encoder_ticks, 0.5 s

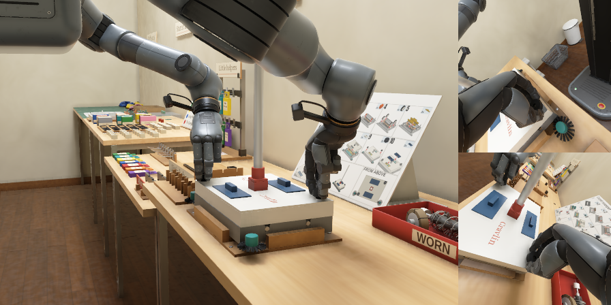R joints 40 47 -57 96 78 -50 -33, 548 -93 918, 0 -2 -100, 25 97 -2, 21, tips 17 29 124, 25 66 125, 6 67 125, -13 40 59. L joints 33 68 -62 122 91 -50 -57, 385 135 919, 0 1 -100, 22 98 1, 22, tips 18 -27 123, 25 -66 125, 6 -66 125, -13 -40 60. Torso joints 797. Base. Camera 83 -846 1130, 34 92 -16, 94 -35 0
2498,2588,1401,3138,2936,1477,1668,21,17,29,124,25,66,125,6,67,125,-13,40,59,2418,2827,1337,3435,3081,1481,1401,22,18,-27,123,25,-66,125,6,-66,125,-13,-40,60,797,0,0,2048

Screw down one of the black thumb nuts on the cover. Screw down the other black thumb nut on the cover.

2283,2476,1486,3242,2248,1389,2481,6,17,35,122,25,62,124,6,62,123,-13,41,57,2570,2653,1277,3264,3189,1103,908,7,17,-34,122,25,-63,124,6,-63,124,-13,-41,57,798,0,0,2048
